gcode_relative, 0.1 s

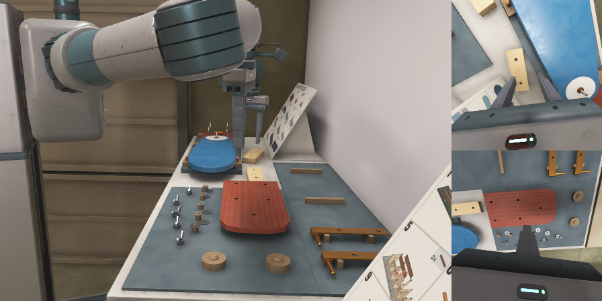R 410 -345 176, 0 1 -100, -55 -83 0, 0. L 648 150 67, -1 0 -100, -77 64 1, 60. Base. Camera 109 -1104 360, 33 91 -24, 94 -33 2

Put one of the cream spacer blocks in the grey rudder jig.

T2 G91 G1 X1.5 Y-2.5 Z-1.9
